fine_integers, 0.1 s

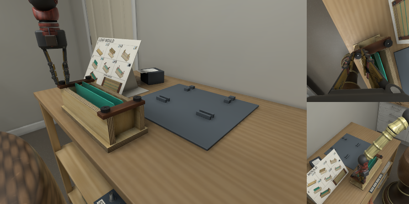R 341 527 138, 0 0 -100, 95 -32 0, 24. Base. Camera 183 -218 325, 59 70 -40, 76 -65 -1
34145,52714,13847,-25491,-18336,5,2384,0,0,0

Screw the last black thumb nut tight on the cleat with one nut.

34146,52731,13858,-25477,-18349,14,3401,-1,3,0
